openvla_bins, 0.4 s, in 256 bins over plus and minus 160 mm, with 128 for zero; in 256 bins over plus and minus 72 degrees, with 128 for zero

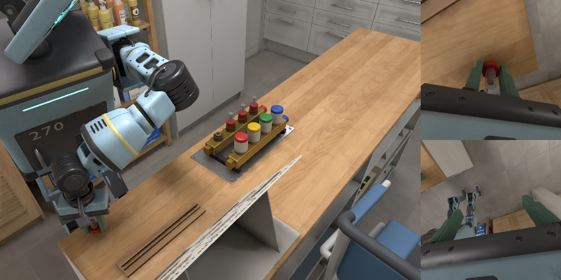R -634 92 566, 3 76 65, -80 41 -43, 110. L -304 230 860, 4 76 65, -99 13 -9, 29. Base. Camera 763, -3 -76 -65

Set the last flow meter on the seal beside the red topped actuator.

128 128 128 128 128 128 255 168 89 146 127 107 110 0 128 128 128
